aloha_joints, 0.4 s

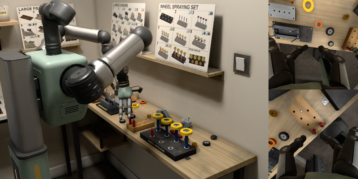R joints 114 -10 -114 95 -67 18 -32, 451 81 97, 8 -10 -99, -71 -71 1, 40, tips 0 -30 145, 23 100 132, 0 27 146, -23 98 133. L joints 129 53 -125 117 -74 12 -119, 499 297 171, 13 1 -99, 0 -100 -1, 28, tips 0 23 145, 23 -102 130, 0 -22 147, -23 -102 129. Torso joints 681. Base. Camera -371 -1229 718, 52 80 -31, 83 -56 -5
[2.251, 0.917, -2.183, 2.050, -1.289, 0.210, -2.084, 0.22, 0.000, 0.023, 0.145, 0.023, -0.102, 0.130, 0.000, -0.022, 0.147, -0.023, -0.102, 0.129, 1.993, -0.167, -1.995, 1.660, -1.166, 0.312, -0.559, 0.31, 0.000, -0.030, 0.145, 0.023, 0.100, 0.132, 0.000, 0.027, 0.146, -0.023, 0.098, 0.133, 0.681, 0.000, 0.000, 0.000]

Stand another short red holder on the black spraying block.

[2.251, 0.911, -2.179, 2.050, -1.289, 0.212, -2.077, 0.22, 0.000, 0.023, 0.145, 0.023, -0.103, 0.129, 0.000, -0.022, 0.147, -0.023, -0.103, 0.129, 1.994, -0.158, -1.995, 1.670, -1.166, 0.309, -0.559, 0.31, 0.000, -0.029, 0.145, 0.023, 0.104, 0.128, 0.000, 0.028, 0.146, -0.023, 0.103, 0.129, 0.681, 0.000, 0.000, 0.000]
